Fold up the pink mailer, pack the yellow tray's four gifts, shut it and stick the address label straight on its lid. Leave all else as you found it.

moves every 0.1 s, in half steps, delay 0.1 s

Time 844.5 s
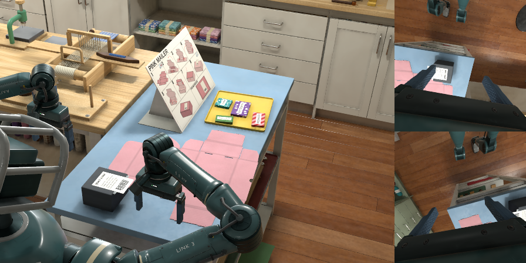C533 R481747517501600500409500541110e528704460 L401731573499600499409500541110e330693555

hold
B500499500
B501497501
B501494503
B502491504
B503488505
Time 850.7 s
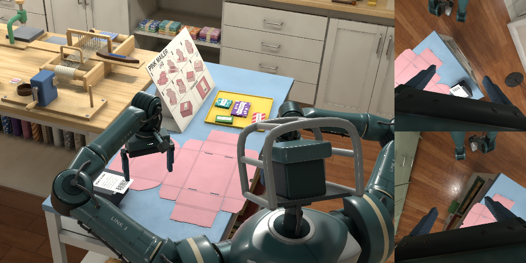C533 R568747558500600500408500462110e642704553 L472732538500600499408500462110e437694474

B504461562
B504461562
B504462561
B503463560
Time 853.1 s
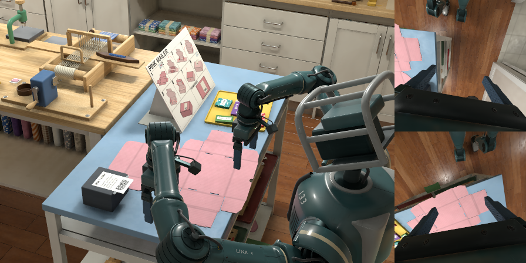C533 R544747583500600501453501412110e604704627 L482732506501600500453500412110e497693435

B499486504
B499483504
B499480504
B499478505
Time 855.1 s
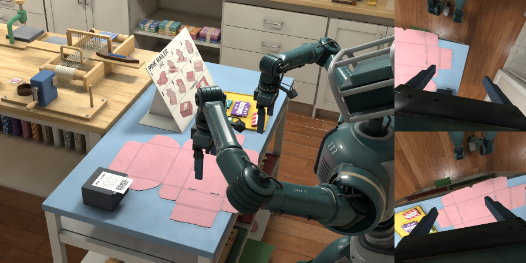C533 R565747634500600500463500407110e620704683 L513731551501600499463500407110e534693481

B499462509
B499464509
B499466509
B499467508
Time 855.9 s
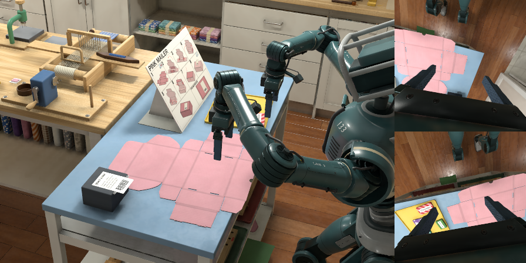C533 R573748658500600500468500405110e626704710 L525731573501600499468500405110e551693504

B499476506
B499479505
B499482504
B500484504
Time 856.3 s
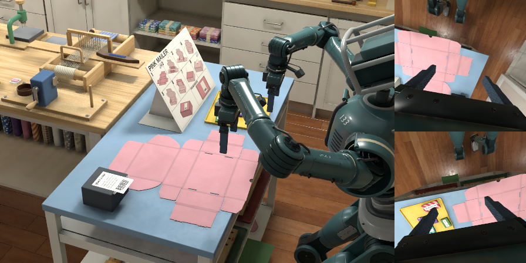C533 R576747667500600500469500405110e627704720 L529731580501600499469500405110e556693512

B500487503
B500490502
B499493502
B499496501
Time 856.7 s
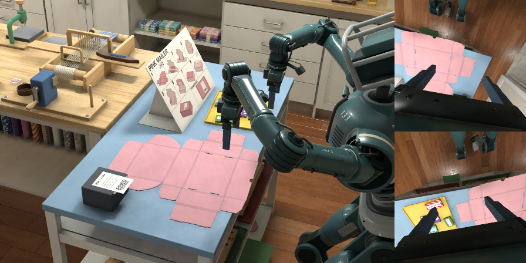C533 R577748672500600500470500405110e628704725 L531731585501600499470500405110e559693517

hold
hold
hold
B505501504
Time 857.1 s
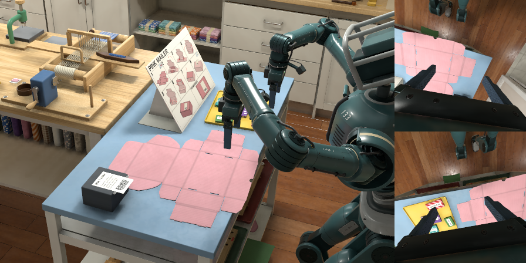C533 R578747672500600500470500405110e628704726 L532732585501600499470500404110e559693518

B513502510
B518504514
B514503511
hold
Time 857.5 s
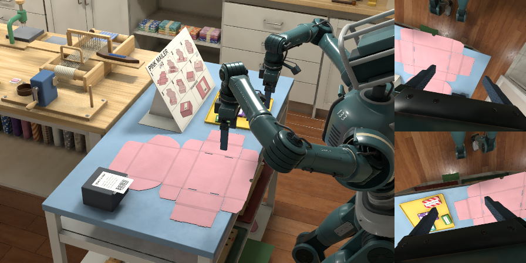C533 R571748671500600500473500404110e621704726 L528731583501600499473500404110e557693516

hold
hold
hold
hold
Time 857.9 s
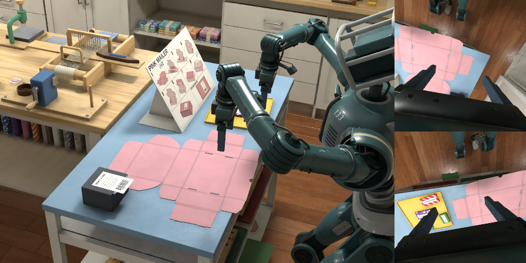C533 R570747671500600500473500404110e618704726 L527731582500600500473500404110e556693515

hold
hold
hold
L502502504501498498500
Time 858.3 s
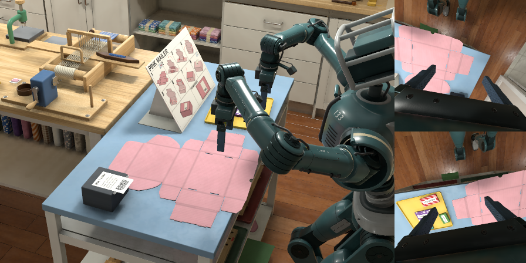C533 R569747670500600500473500404110e618704726 L526731582501600500473500404110e556693515

L505504509504494498500
L509506515508490496500
L513508519511486493500
L518508525513482490500e500502497
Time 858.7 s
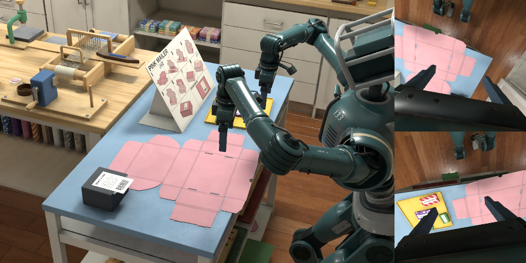C533 R569747670500600500473500404110e618704726 L528732584503600504479504402110e556694515

L520508532516478487500e501500498
L525508536518474484500e500504497
L529508540518470481500e500504497
L534506546519466477500e498506496
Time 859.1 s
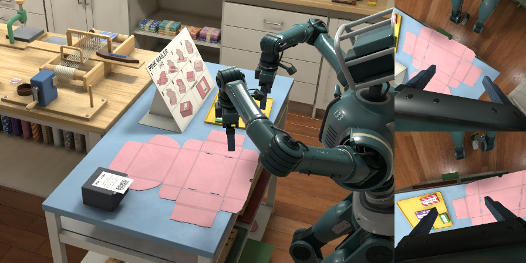C533 R569748670500600500473500404110e618704726 L533734592511598517498517402110e556695514

L538504552521462471500e498508496
L540498556524456465500e501508493
L543490561524452458500e499512492
L543480567525448451500e498514493
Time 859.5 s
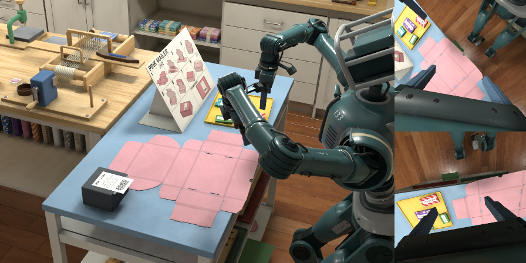C533 R569748670500600500473500404110e618704726 L541735603525589538534528410110e556696514

L540468571527444442500e499514492
L534458572526440433500e499516489
L527448568524438424500e499516489
L518442564521438414500e499516489
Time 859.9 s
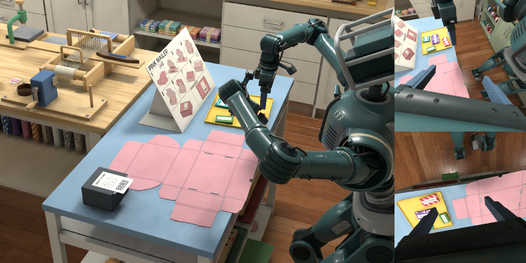C533 R569747670500600500473500404110e618704726 L549727619537565566579516440110e555699512

L501438558518438406500
L487438551516438399500
L471442541514438392500
L456448531510440387500
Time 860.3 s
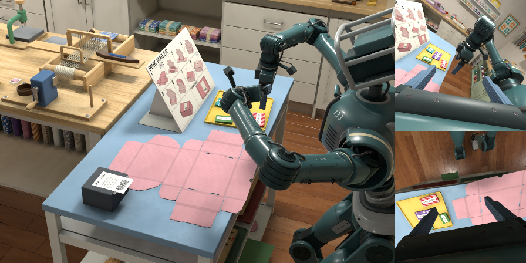C533 R569748670500600500473500404110e618704726 L549714631533528590588456482110e555702510

L438458522513442381500
L417468512517442382500
L402476500519442392500
L393486485519442402500
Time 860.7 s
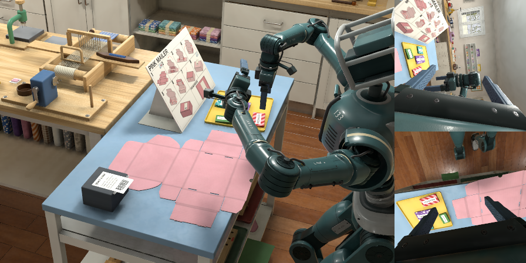C533 R569748670500600500473500404110e618704726 L533706635501502600524403501110e555706508

L392502474519440407500
L397524462518440409500
L407546452517442410500
L422564444513444412500e500522490
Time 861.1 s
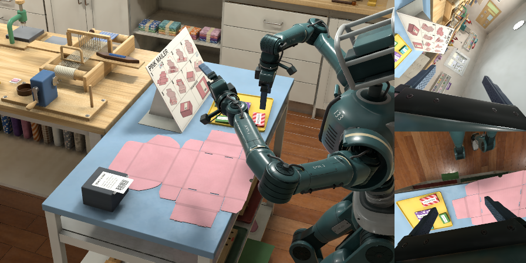C533 R569747670500600500473500404110e618704726 L511709628457504590457411483110e555710507

L440578438511446414500
L458590434508446418500
L478594433504448423500e502516491
L498596433501450426500e502516491
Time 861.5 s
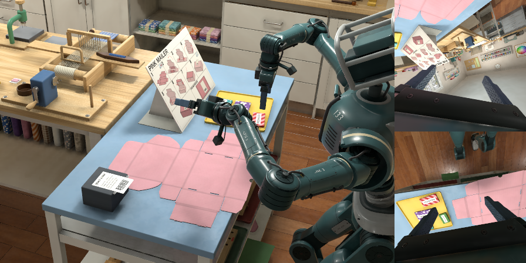C533 R569747670500600500473500404110e618704726 L499727615435533568426453452110e555714505

L513594433499452429500e501514496
L526588433494456435500e501514496
L538580435491458441500e501514496
L545570439490460446500e502510494
